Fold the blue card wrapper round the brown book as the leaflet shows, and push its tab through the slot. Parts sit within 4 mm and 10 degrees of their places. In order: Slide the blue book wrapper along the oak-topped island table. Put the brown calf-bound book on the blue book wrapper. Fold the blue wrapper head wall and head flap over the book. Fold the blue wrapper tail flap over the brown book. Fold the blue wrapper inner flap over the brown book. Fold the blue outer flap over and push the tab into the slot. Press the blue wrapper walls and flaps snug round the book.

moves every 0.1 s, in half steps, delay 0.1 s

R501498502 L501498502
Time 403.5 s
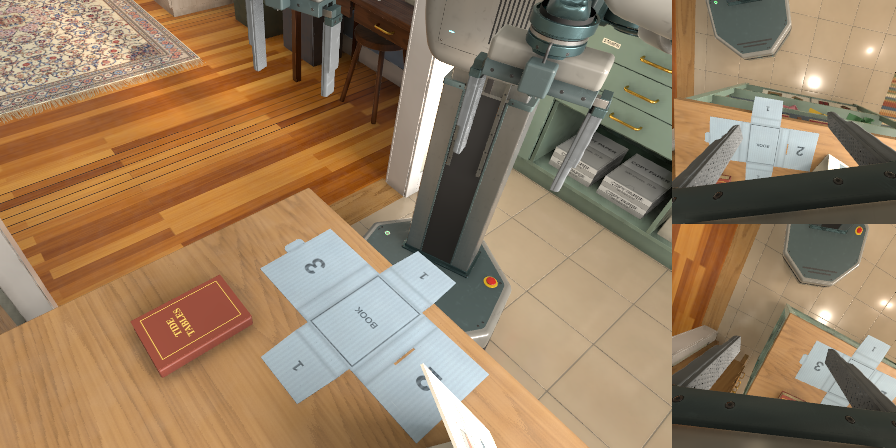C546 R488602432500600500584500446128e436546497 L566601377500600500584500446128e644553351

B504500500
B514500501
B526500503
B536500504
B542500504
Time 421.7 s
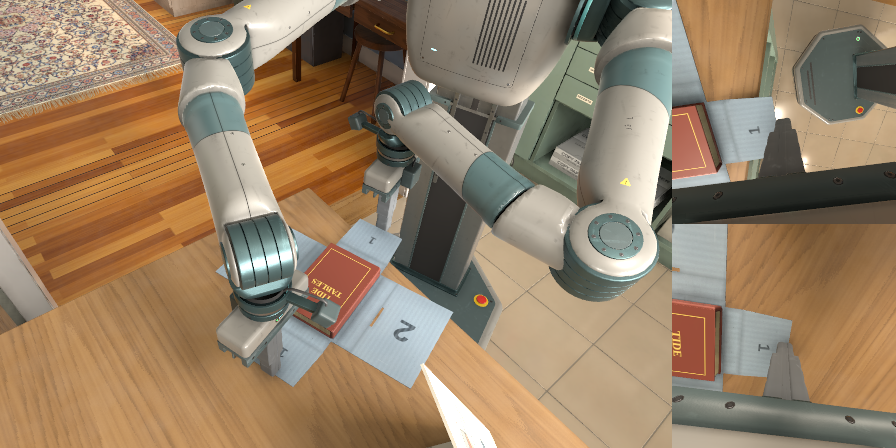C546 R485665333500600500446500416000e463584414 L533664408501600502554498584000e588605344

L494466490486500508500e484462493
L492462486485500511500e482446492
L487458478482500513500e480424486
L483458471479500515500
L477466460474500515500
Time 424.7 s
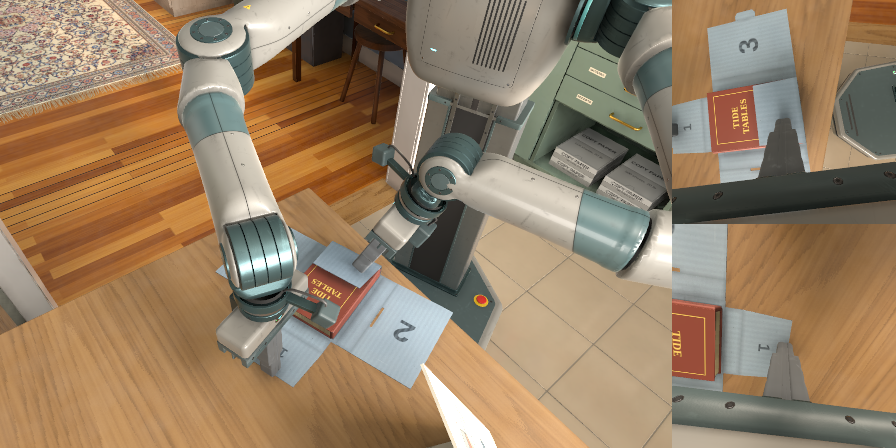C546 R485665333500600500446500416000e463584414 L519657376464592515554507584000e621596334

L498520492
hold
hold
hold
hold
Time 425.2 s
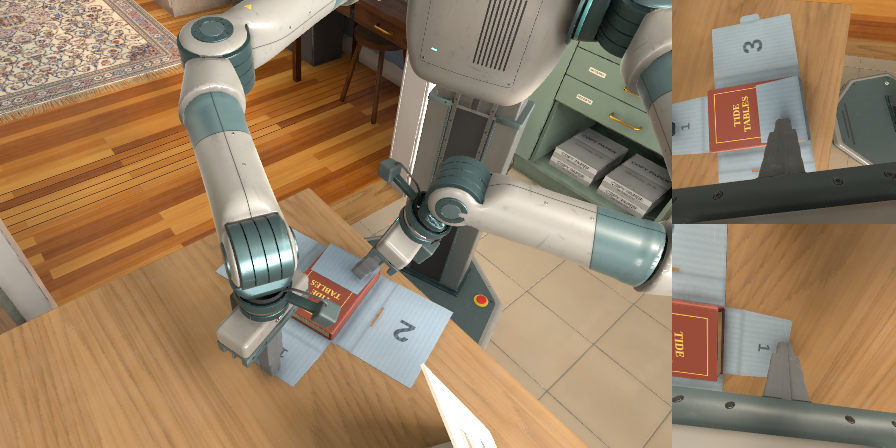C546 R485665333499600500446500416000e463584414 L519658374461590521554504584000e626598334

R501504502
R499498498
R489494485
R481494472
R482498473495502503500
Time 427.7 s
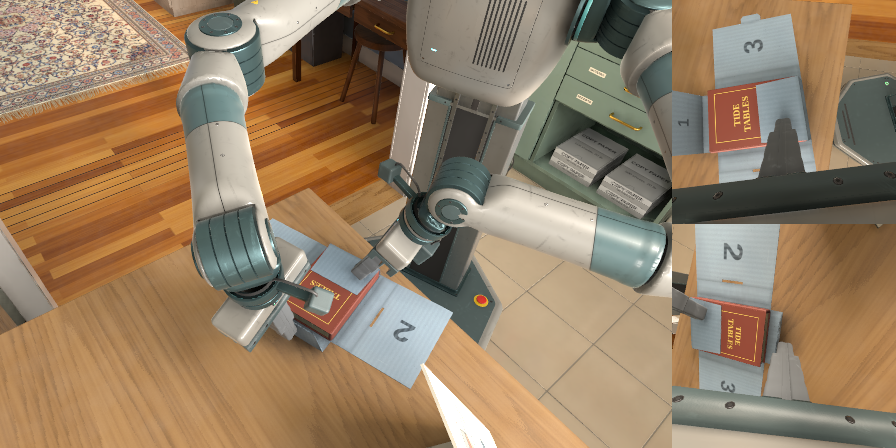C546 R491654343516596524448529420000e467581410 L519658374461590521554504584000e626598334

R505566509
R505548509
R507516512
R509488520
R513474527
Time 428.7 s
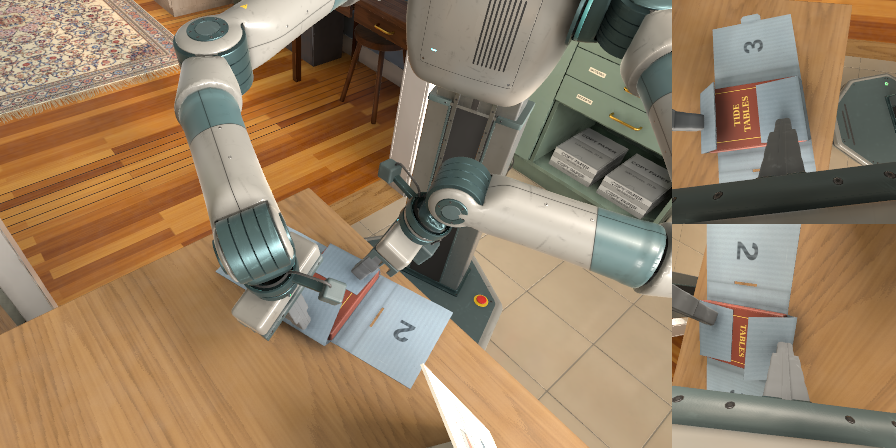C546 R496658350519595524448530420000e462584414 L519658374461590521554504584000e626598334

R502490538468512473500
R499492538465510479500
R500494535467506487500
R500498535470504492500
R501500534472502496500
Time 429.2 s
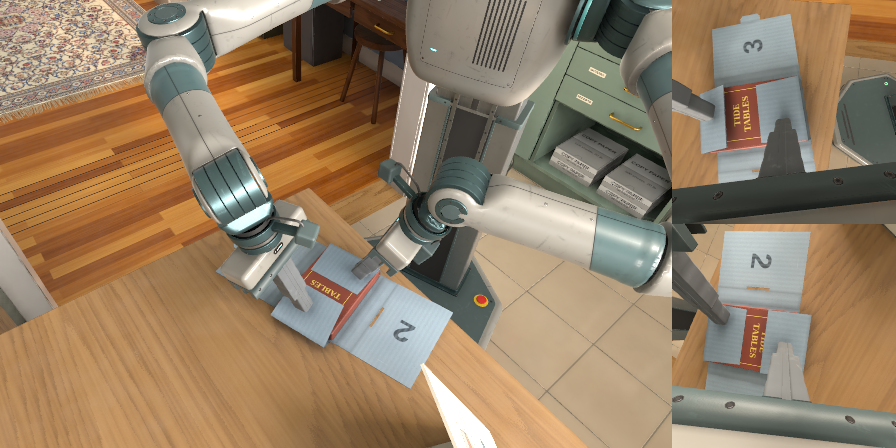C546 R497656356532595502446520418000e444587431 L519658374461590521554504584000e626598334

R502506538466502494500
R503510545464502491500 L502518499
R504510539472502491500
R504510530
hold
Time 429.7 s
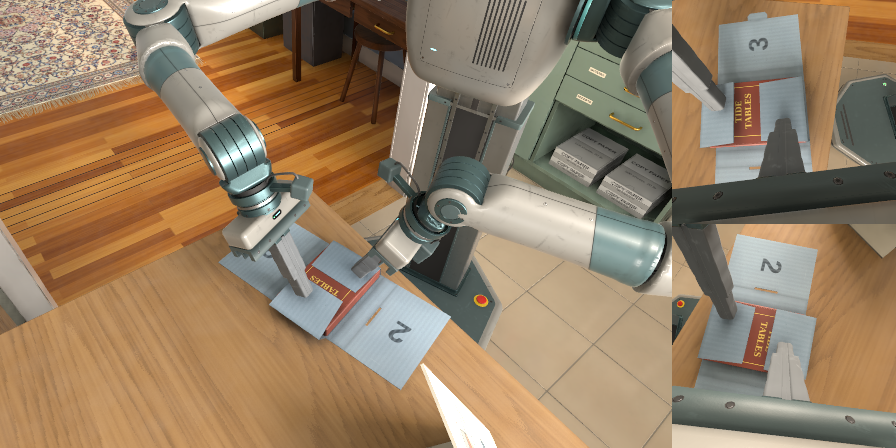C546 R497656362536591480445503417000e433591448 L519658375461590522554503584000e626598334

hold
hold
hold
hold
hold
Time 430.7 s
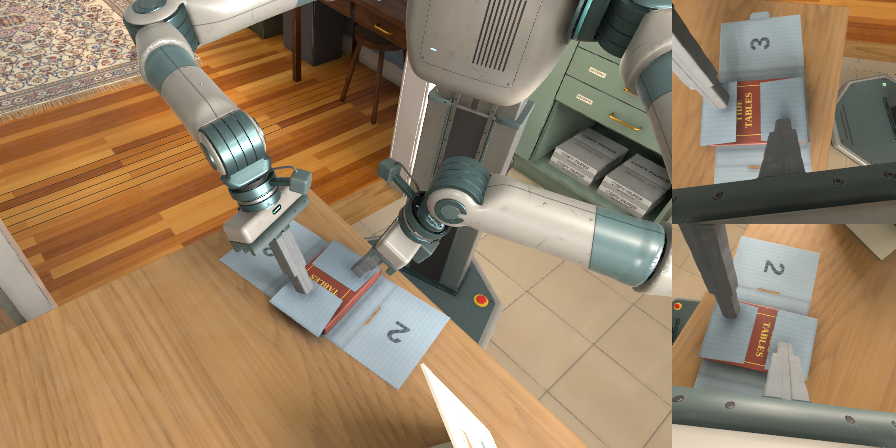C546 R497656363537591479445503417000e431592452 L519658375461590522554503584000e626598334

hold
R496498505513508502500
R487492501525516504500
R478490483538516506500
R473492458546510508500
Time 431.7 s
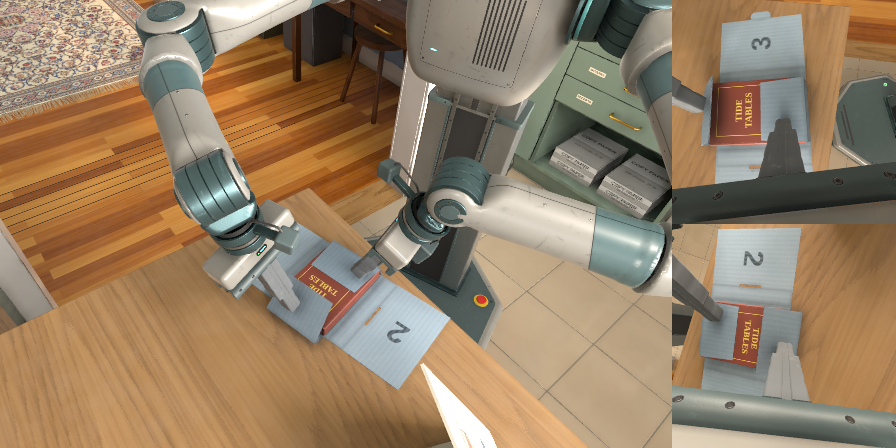C546 R491656355531595508440526424000e443586432 L519658375461590522554503584000e626598334

R491530457524492518500
R496536465521492520500
R502532480515492517500
R509522499
R515512514
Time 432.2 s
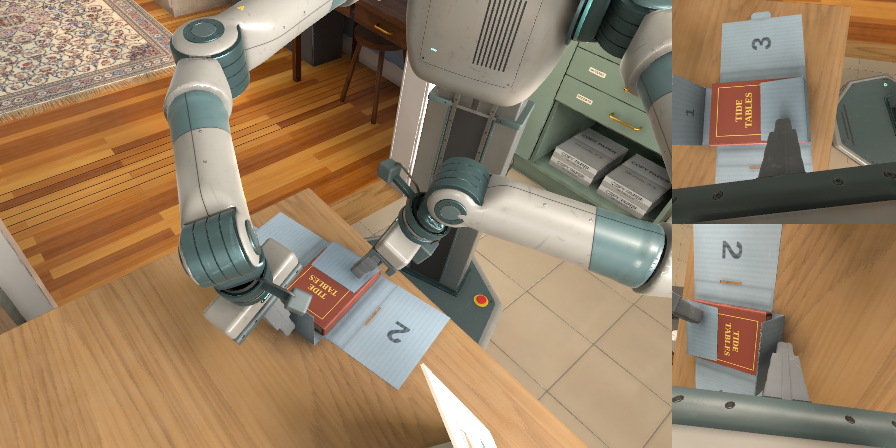C546 R490661348521595524441532426000e460585416 L519658374461589522554503584000e626598334

R519504524
R520500526501500502500
R518498522
R514498520
hold
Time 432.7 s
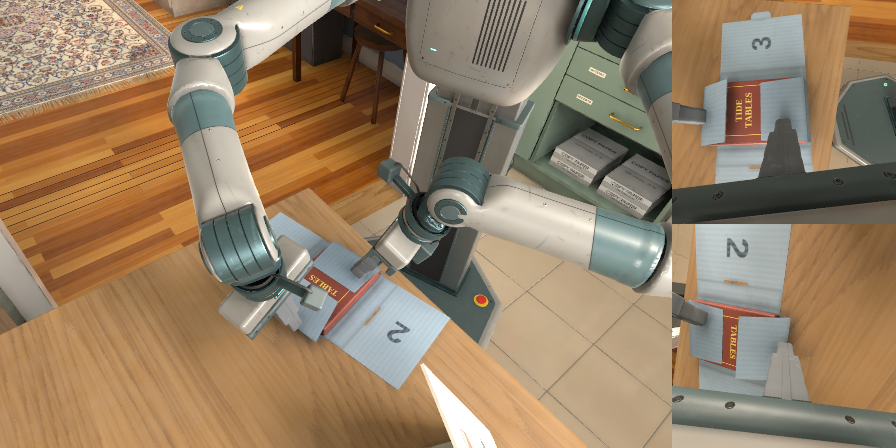C546 R493661351519595524441530425000e459585416 L519658374461589522554503584000e626598334

R510504513
hold
hold
hold
hold
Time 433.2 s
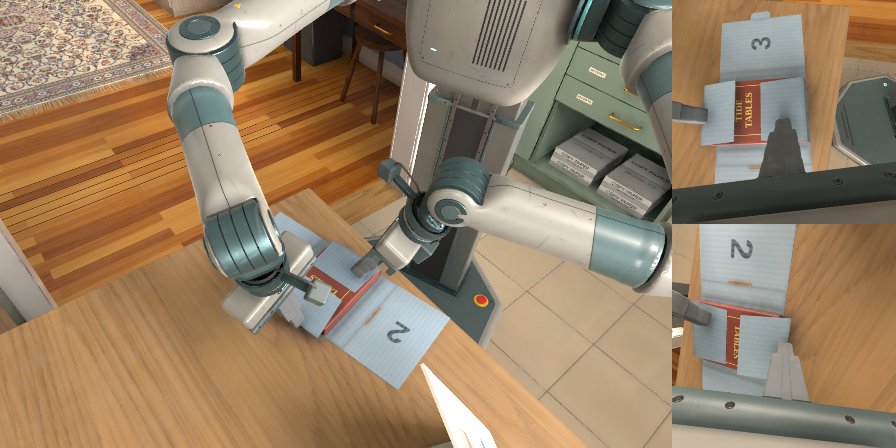C546 R493660352519595524441530425000e458585417 L519658375461589522554503584000e626598334

L503518498
L505518501
L506518503
R506508506 L507518505
R500500500
R495494491500500500500
R485496479495500503500 L507518505
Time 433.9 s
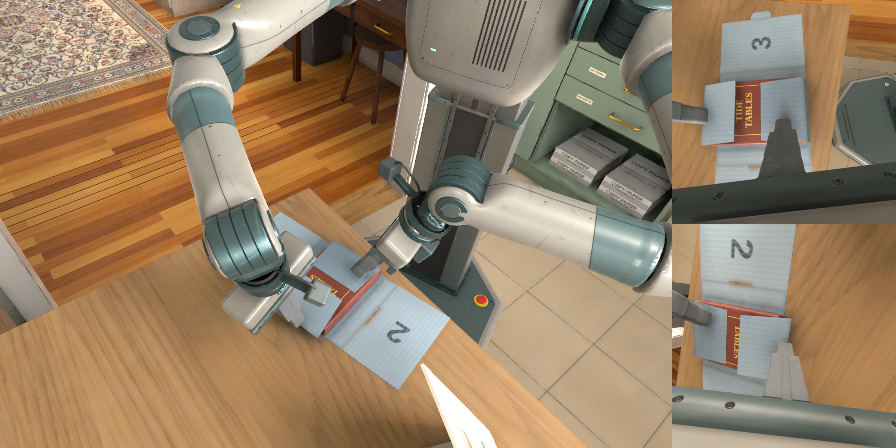C546 R493660352519595524441531426000e458585417 L519658375461590521554504584000e626598334

R477500469487500510500
R476512470482500513500 L508518507
R482522478481500516500
R489524490483500515500
R499520498485500511500
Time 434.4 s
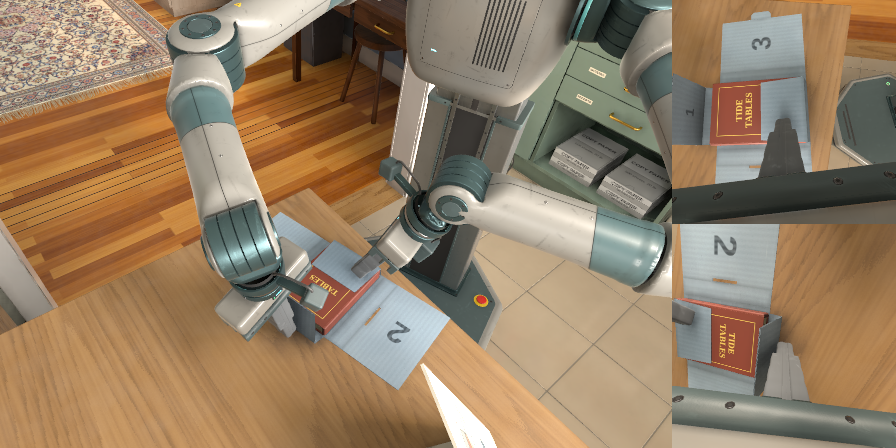C546 R490662347514597518439522424000e458584417 L519658375460589520554505584000e626598334

R501512502
R502506503
L508518507
R501500502498500501500
R501500502
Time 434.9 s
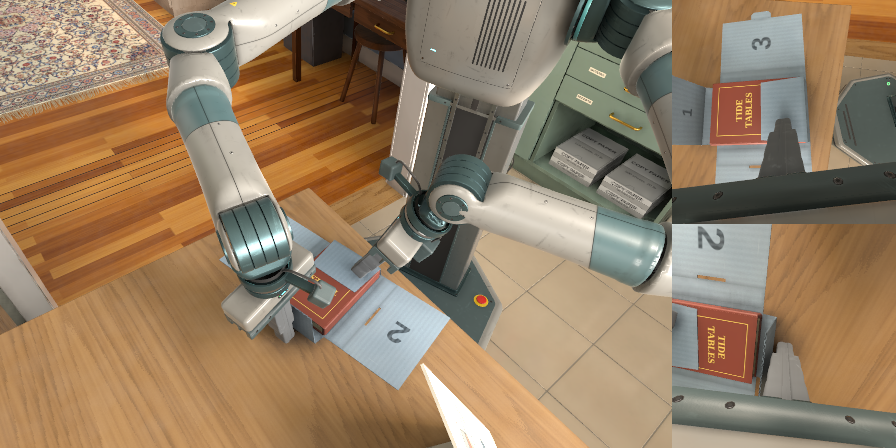C546 R490665347509599512438515423000e456585419 L519658375460589520554505584000e626598334

hold
hold
L508512507
R500500504 L510506508
R501500506 L510504508
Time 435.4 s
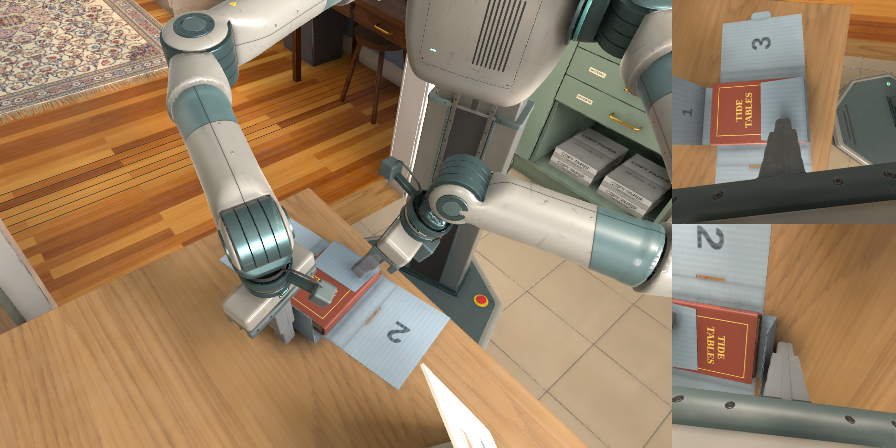C546 R490665347509599511438514422000e456585419 L519658375460589520554505584000e626598334

R504500507
R505498509 L507506505
R506496510502500499500 L505508504
R506494510507500496500 L505512504
R509490511513500490500 L505516504
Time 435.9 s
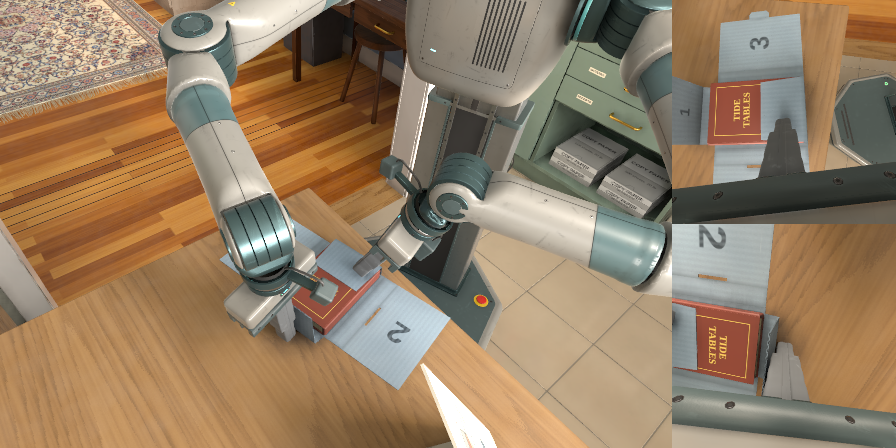C546 R490665348509599511438514422000e455585420 L520658375461590521554504584000e626598334

R510488513517500485500 L505518504
R512488516519500484500
R516488519517500485500
R517490520515500489500
R517494520
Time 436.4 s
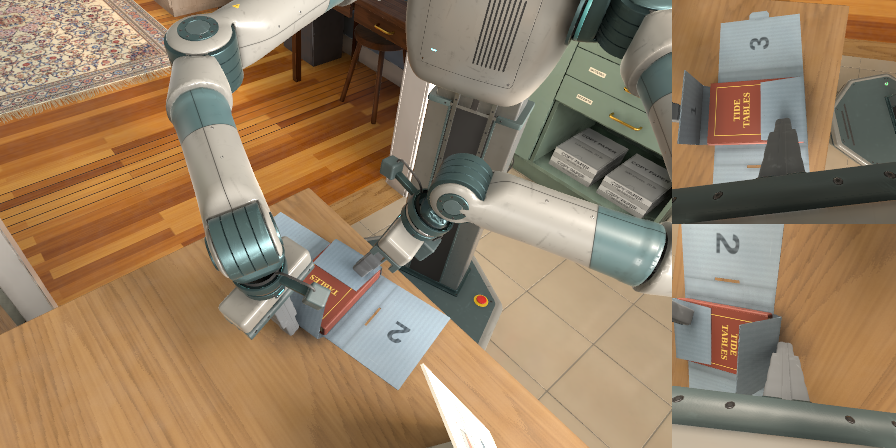C546 R491663350516597520440526424000e458585417 L520658375461590521554504584000e626598334

R513496518
R510498513
L504518502
hold
hold
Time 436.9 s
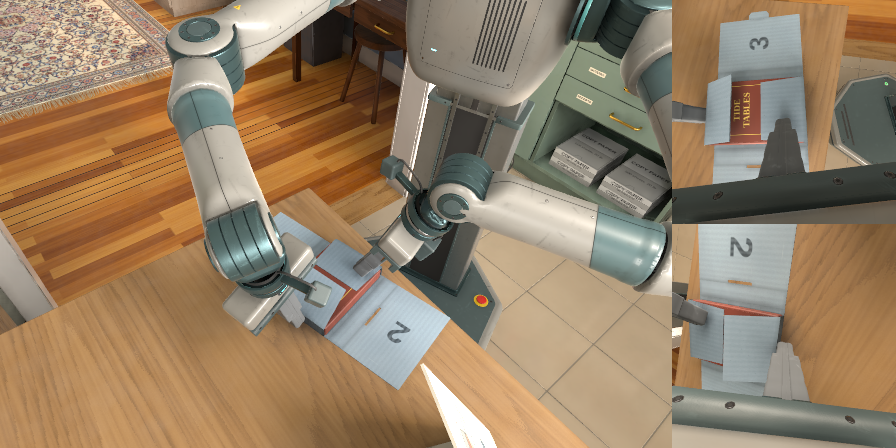C546 R494662352519595524441530425000e458586417 L520658376461590521554504584000e626598334

hold
hold
hold
R502492503
R503484505496500500500
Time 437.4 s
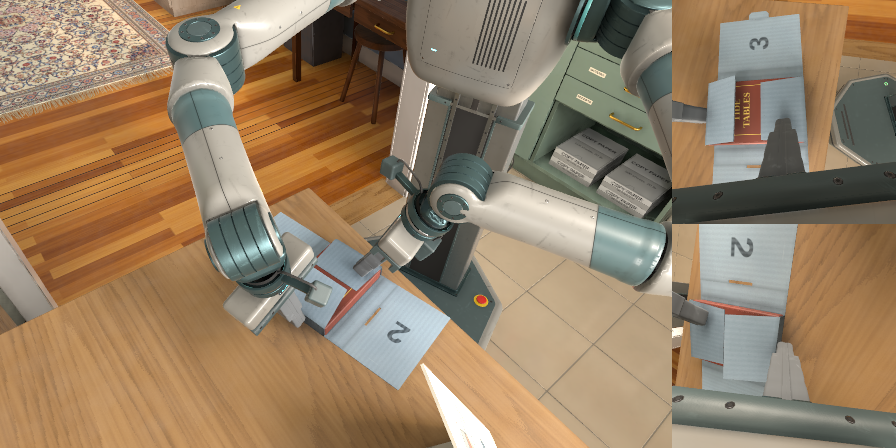C546 R494662352519595524441531426000e458586417 L520658376461590521554504584000e626598334

R503480510485502502500
R507478517475504501500
R509480523468504498500
R509482527468504493500
R511484526471504489500
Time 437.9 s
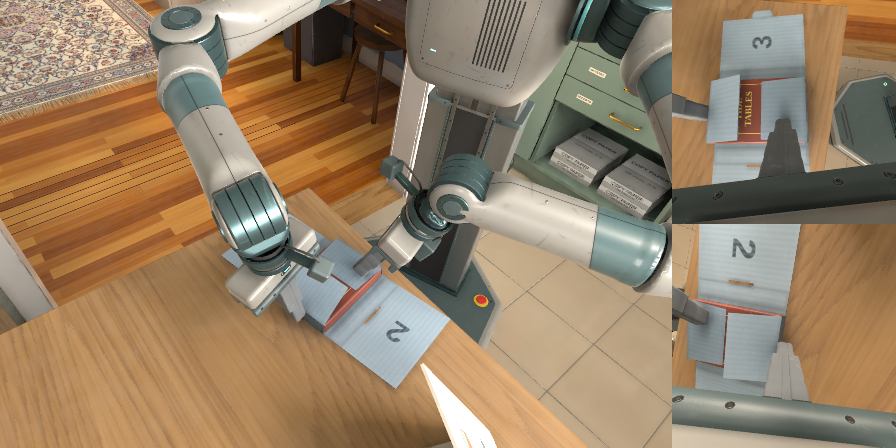C546 R494660354518598512439520423000e451584423 L520658376461590521554504584000e626598334

R512486528471504487500
R512488537468504481500
R515490549465502476500e426526608
R518490559463502473500
R521490560467500471500
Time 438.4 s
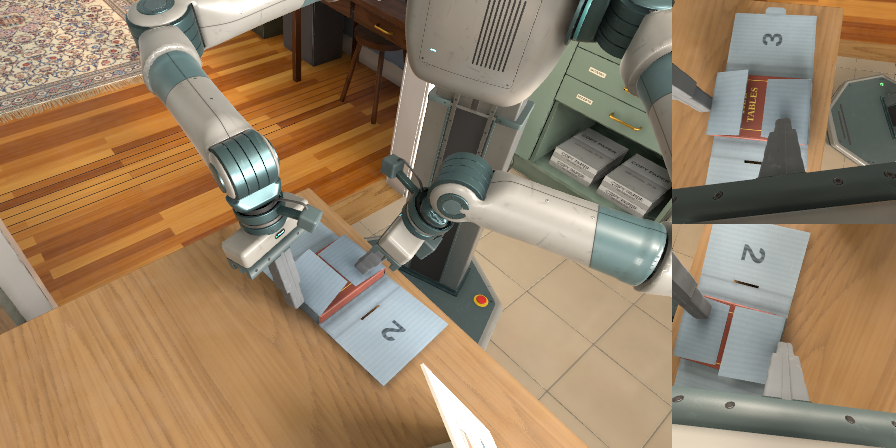C546 R494658360525596489437507422000e438586439 L521658376462590522554503584000e626598334

R509494543476500479500
hold
R502498511494500494500
hold
hold
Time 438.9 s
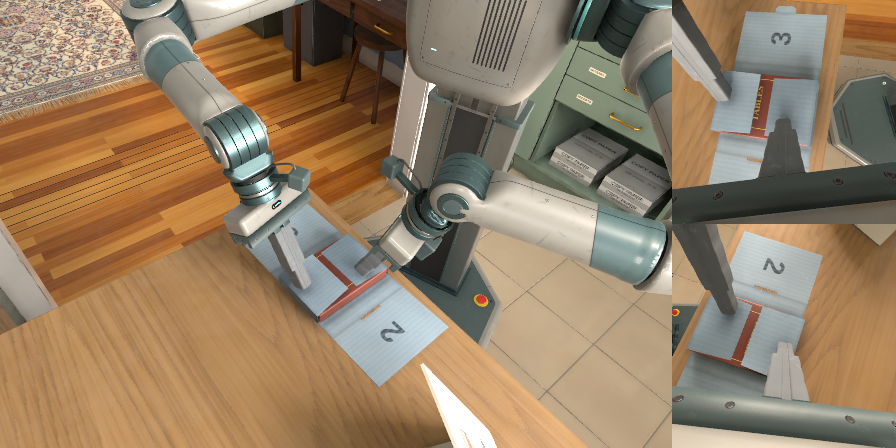C546 R496657366535591477438503422000e430591455 L520658376462590521554503584000e626598334

hold
hold
R509502527494512506540 L502512499508498507500
R519500552489524509540 L503510501516498516500
R532500571491528508540 L503508501516498516500
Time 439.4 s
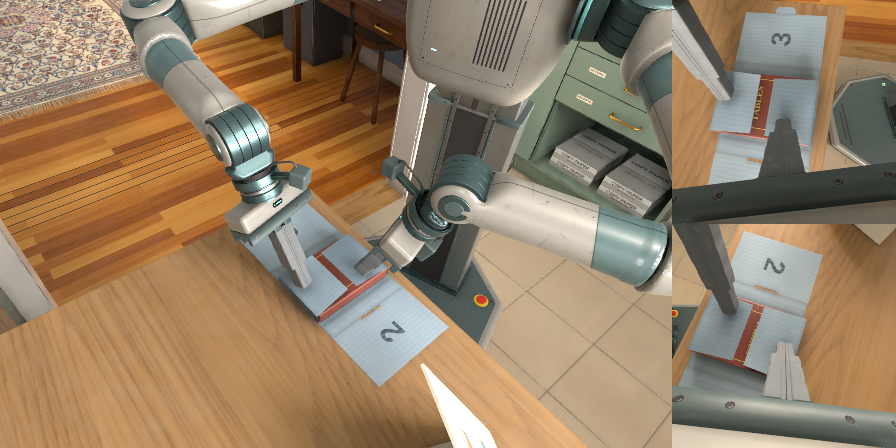C546 R496657368533591475436502423015e429591456 L520658376460589523554502584000e627599334

R540498576494526501520
R539500567501520497500
R533502557504514495500
R522504538 L501510502500500500500
R513510522 L503508501
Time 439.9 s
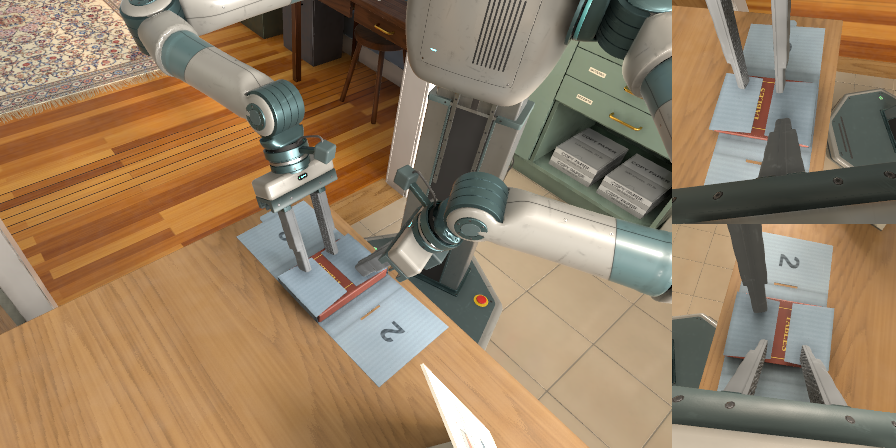C546 R503658380528591468425499434050e426593463 L520658376454584528554501584000e633602335

R506512510502502499500 L503500498
R502512503 L506488494498500497500
L513480479490504492500
L517474458482508485500
L516478428476514482500e469440483
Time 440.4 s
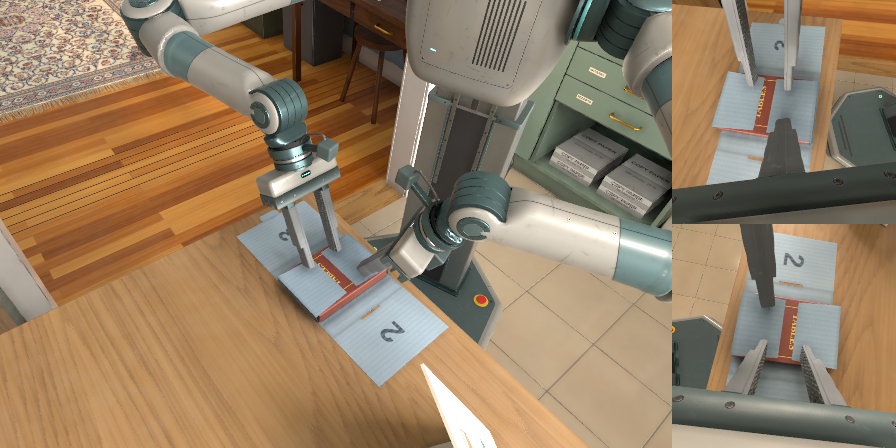C546 R504658382528590468424500435050e426593465 L521656374456585527554501584000e634601335

L509484400472514479500
L498492378469516479500
L489500365469516479500
L481510361469516479500
L478520363469516479500
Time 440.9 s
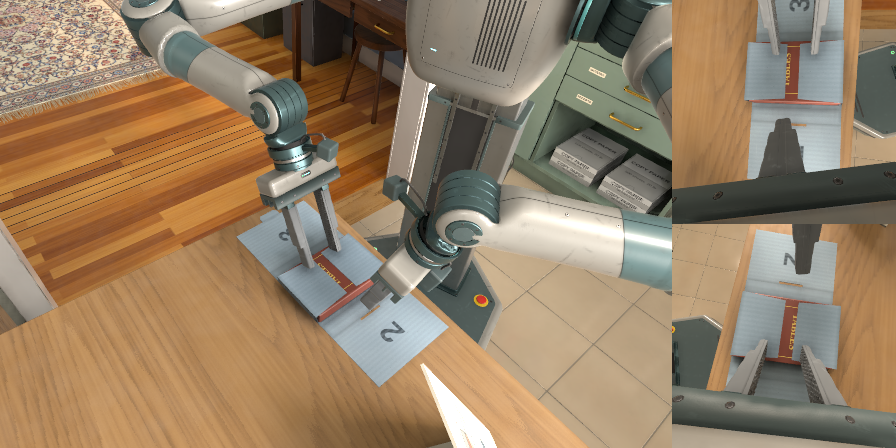C546 R504658382528590468424500435050e426593465 L522654354470594515563508577000e627590332

L478528374469514479500
L480534391469514479500
L487538418469514479500
L492538442469514479500
L497528467477512484500
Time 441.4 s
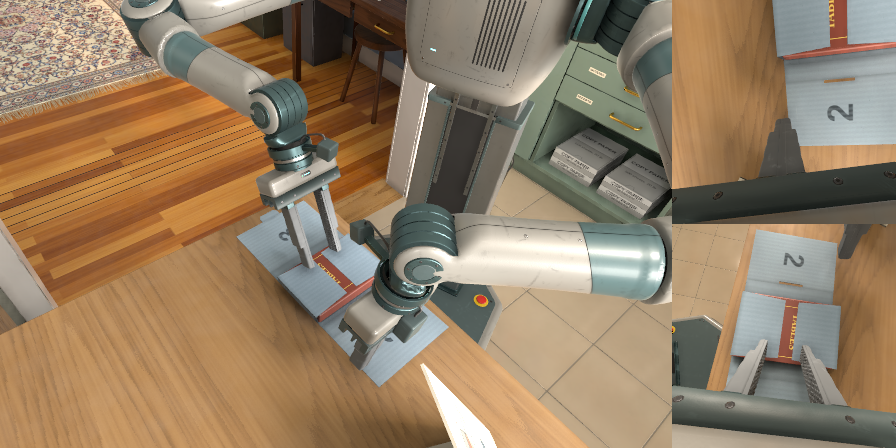C546 R504658382528590468424500435050e426593465 L518660332484599499572513569000e615586332

hold
hold
hold
hold
hold
R501510502 L502508503498498501500
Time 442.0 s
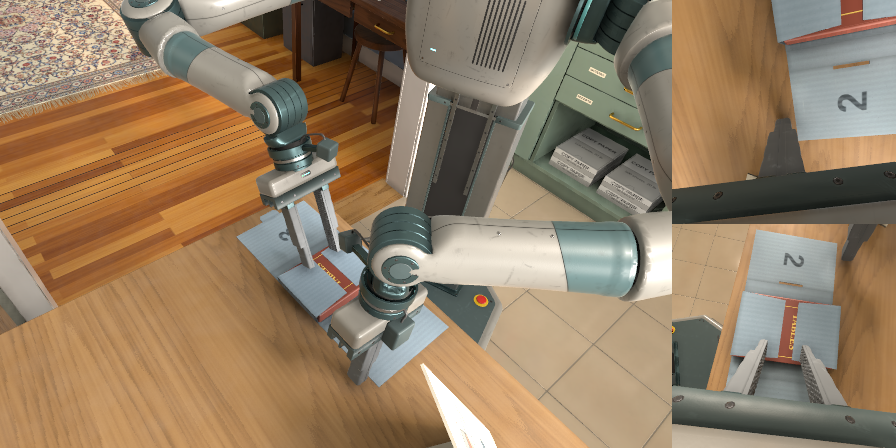C546 R504658382528590468424500435050e426593465 L517663329489599491575514564000e609586333

R498508501 L506516506
L510518508
L511510507500498500500
R498508501500496500500 L514504508500496500500
R499508498500492500500 L520504511500492500500
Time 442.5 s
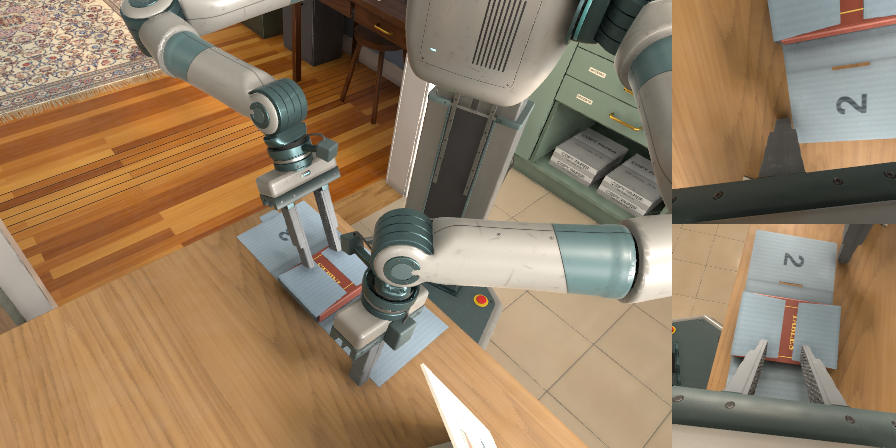C546 R504658382528590468424500435050e426593465 L518665330489599490574515565000e610587333

R499508498500488500500 L529504511500488500500
R501508497501484502500 L538504513502482499500
R502508496501480502500e501492490 L543504514502480499500
R504508495501480502500 L546504515501478497500
R504508495501480502500 L546504515501478497500
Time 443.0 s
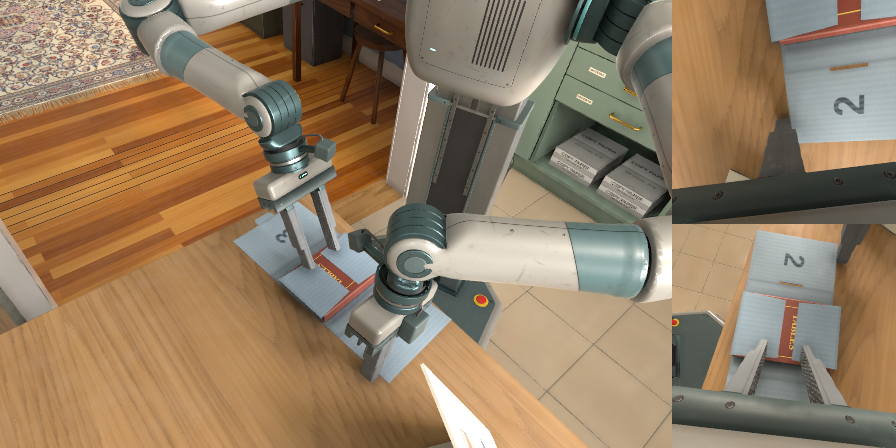C546 R503658381531590470431500428050e426593464 L523665332489599489568515572000e614587332

R504508495500480500500 L542504517501480497500
R502508496500482500500 L539504515502482499500
R501508497500486500500 L530502512502486499500
R502508499501490502500 L520494507
L513484502502498496500
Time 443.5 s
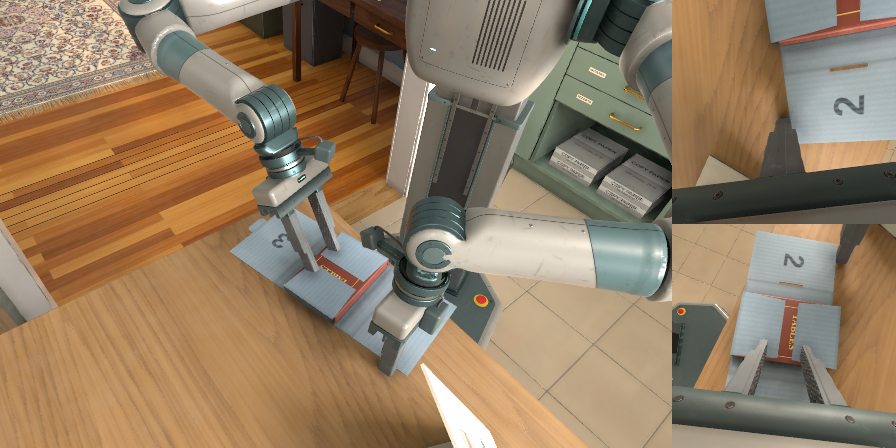C546 R504658381535590474440500420050e426591463 L529665334490599488559516579000e619588332

R501506502 L511480503501522495500e502478496
R503504505 L513478506500548493500
R504504507 L521482513500568493500
R506504510 L528484516500578493500
R506506510500500500500 L538488517502582492500
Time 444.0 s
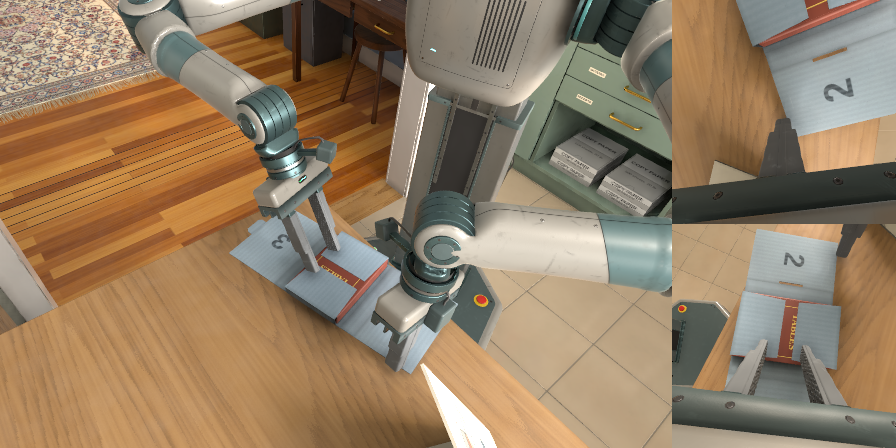C546 R504658381534590475441500419050e426591462 L532662335492599490576513564000e621584331

R505508509 L542490517502584492500
R504512507 L547492517501584490500
R503518505 L547496517501586490500
L549498513501586490500
L549502513501586490500
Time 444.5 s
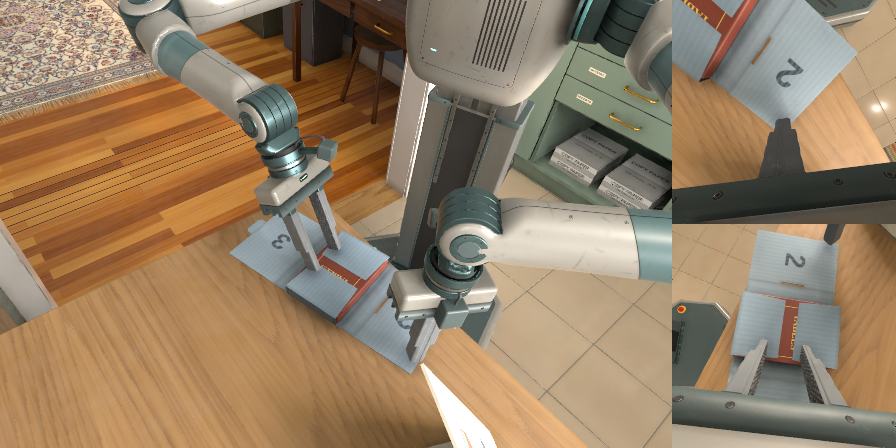C546 R505658381535590474441500420050e426592463 L540661338493600495599507514000e628581331

L546504508501584490500
R503518505 L540506505501584490500
L529508502502584492500e504490500
L518510499502580492500
L510508497501560495500
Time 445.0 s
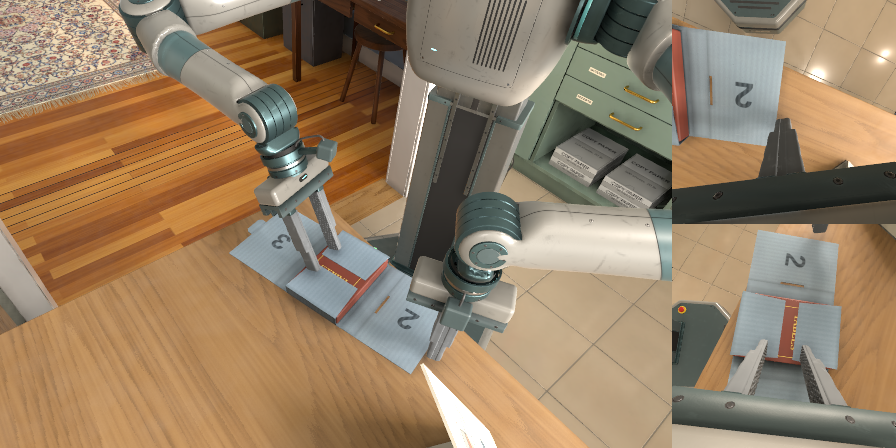C546 R505658381535590474441500420050e426592463 L548662339497600499591502460000e632579331

hold
L502500499501516497500
hold
hold
L501500502
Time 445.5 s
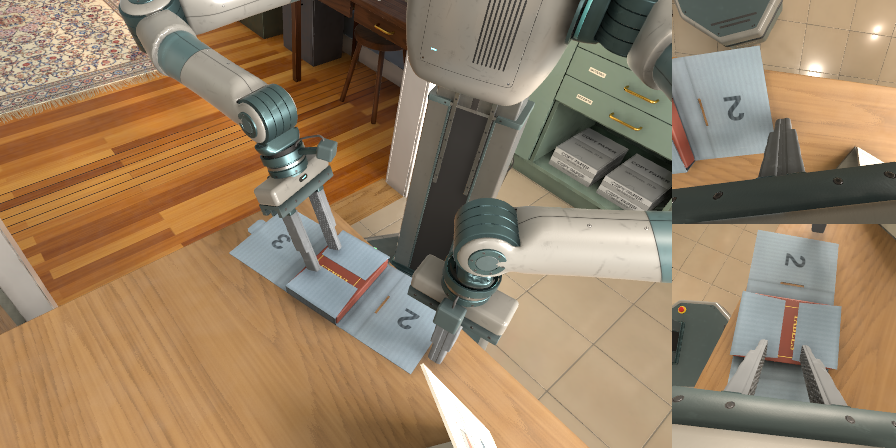C546 R505658381535590474441500420050e426592463 L548663338500600500581500441000e632578331

hold
hold
hold
L498500501
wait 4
R503518505501500502497 L498506501498500497500
L496512500496502493500
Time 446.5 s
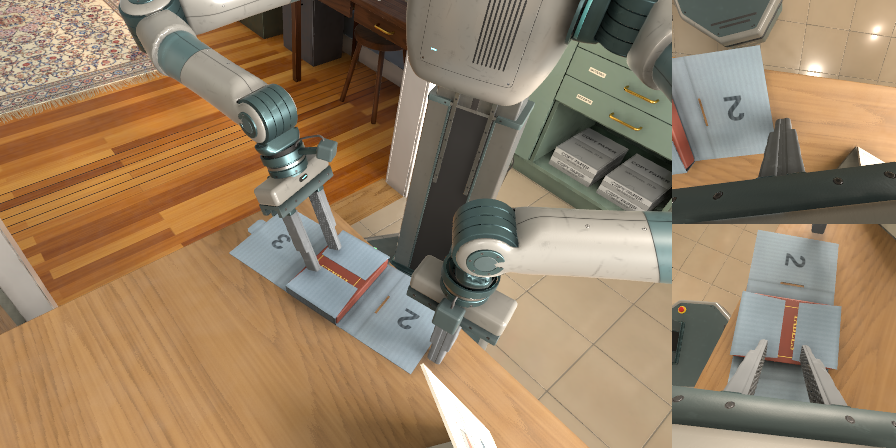C546 R505658381535590474441500420050e426592463 L548663338500600500581500441000e631578331

L494516501495502491500
R502518503 L493516504
L492510507497500495500
L491504508
L491498508500500500500
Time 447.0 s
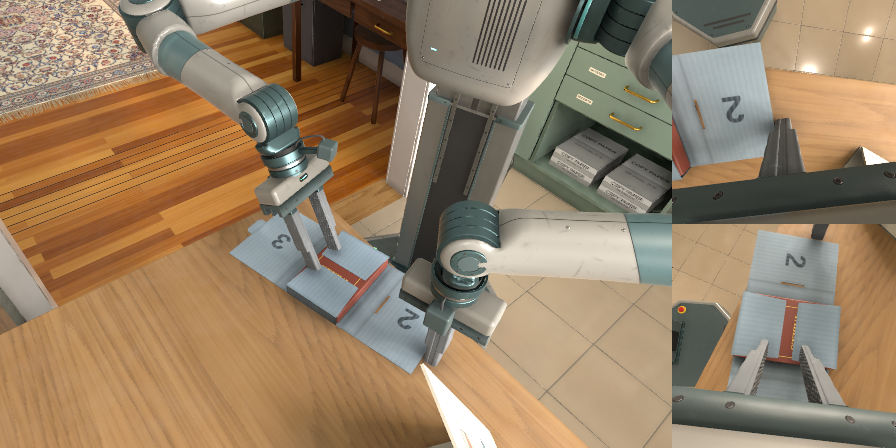C546 R505658381535590474441500420047e426592463 L547665338504600497581495441000e627579331

L492494507503500505500
L496486505508500514500
L496478505516500523500
L494468506523500531500
L491462508527500538500
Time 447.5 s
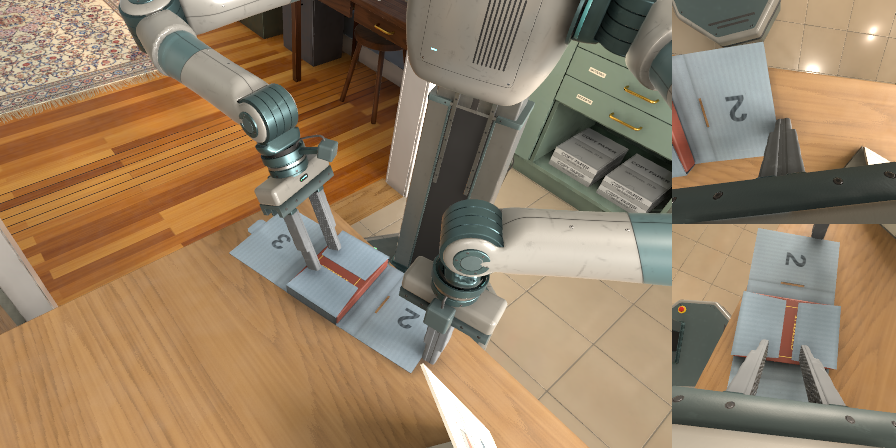C546 R505658381535590474441500420047e426592463 L547664339500600500581500441000e629580331

L487454510528500539500
L482448513526500536500
R502512503 L473440521518500527500
R503506505 L462436529
R504504507 L444434542e465474492
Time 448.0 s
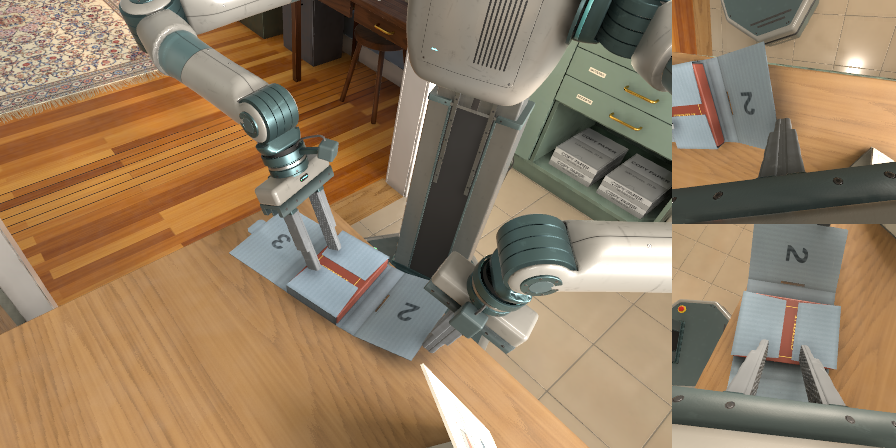C546 R505658381534590474441500420047e426592463 L545656340478596516578527443000e644581332

R505504509 L426438555e436470489
R505506509 L413448565
R504508507 L412466568
R503514505 L432510554
R503520505 L456558535
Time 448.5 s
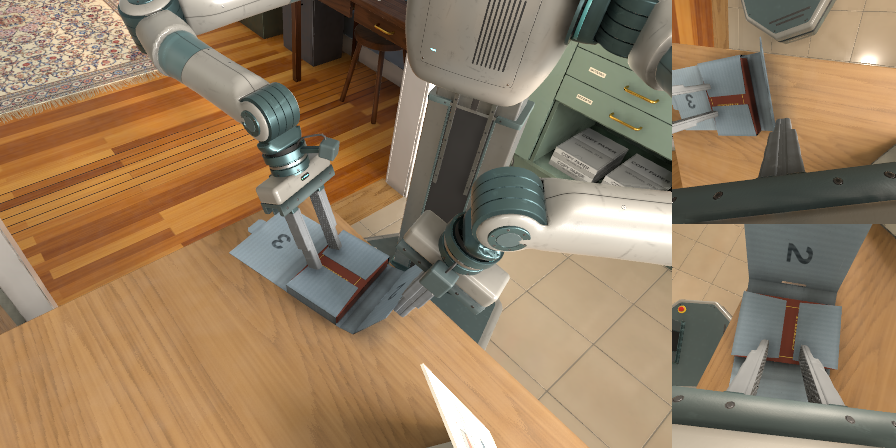C546 R505658382534590474440499420046e426592463 L532645350475595518577531444000e633576331

L479602519
R503522505503498501500 L490622511502500503500
L493590508510500513500
L490542511518500527500
L482500513526500536500
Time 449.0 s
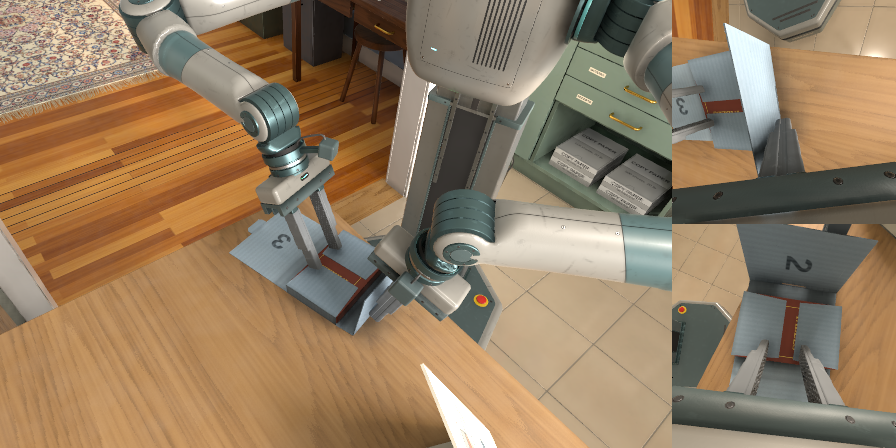C546 R505658382535590474440500420046e426592463 L526661354474595519576532444000e627586332

L474480520529500541500e561546513
L467478524530500543500e553548515
L464480526530500543500
L467484524526500536500
L471484522521500527500
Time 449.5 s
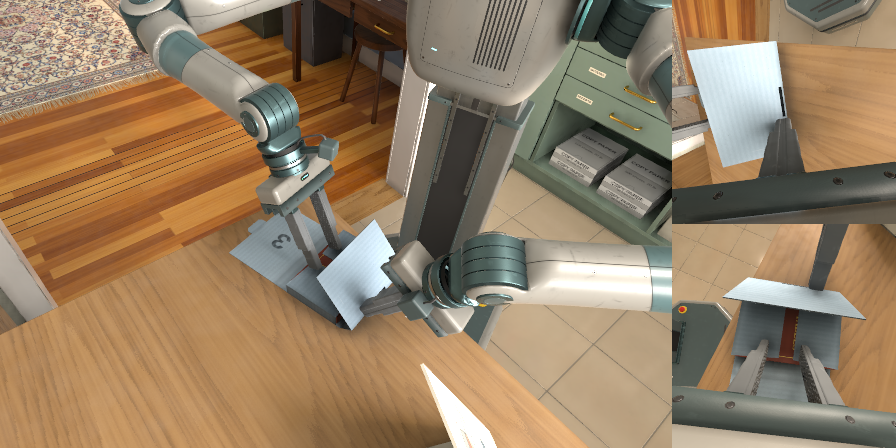C546 R505658382535590474441500420046e426592463 L521660358452581535565559452000e638595334

L473486521
L474486520
L475486517
R503518505 L480486514
R501506506 L487488510
